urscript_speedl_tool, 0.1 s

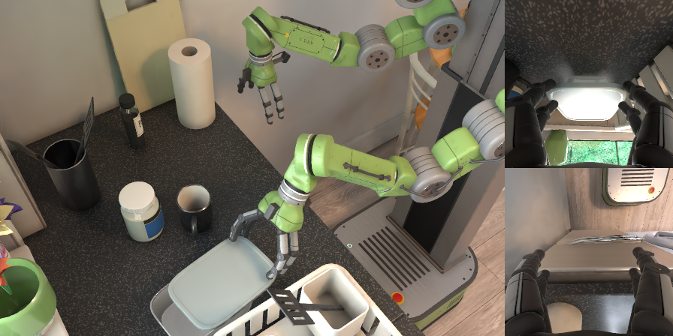R 19 1030 1088, 0 100 0, 55 0 -83, 126, tips 18 -74 147, 18 74 147, -18 74 147, -18 -74 147. L 8 973 568, -44 82 -37, 65 0 -76, 100, tips 19 58 147, 18 -57 147, -18 -58 147, -18 58 147. Camera 1056, 0 77 63, 100 0 0

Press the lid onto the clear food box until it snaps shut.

speedl(in_tool([0.000, 0.000, 0.000, 0.00, 0.00, 0.00]), a=5) # right
rq_move(0) # right
set_thumb([0.000, 0.000, 0.000]) # right
set_index([0.000, 0.000, 0.000]) # right
set_middle([0.000, 0.000, 0.000]) # right
set_ring([0.000, 0.000, 0.000]) # right
speedl(in_tool([-0.064, 0.003, 0.036, 0.00, 0.00, 0.00]), a=5) # left
rq_move(52) # left
set_thumb([0.000, 0.000, 0.000]) # left
set_index([0.000, 0.000, 0.000]) # left
set_middle([0.000, 0.000, 0.000]) # left
set_ring([0.000, 0.000, 0.000]) # left
